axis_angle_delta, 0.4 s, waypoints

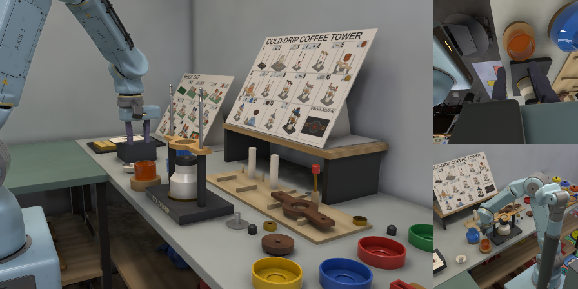R 412 152 938, 0 0 -100, 99 11 0, 36. Camera 115 -840 1146, 48 85 -21, 87 -49 0

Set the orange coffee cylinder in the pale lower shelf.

position: 0.1 0.0 -1.7; rotation: -0.06 0.11 0.99 0.4; gripper: 6.6
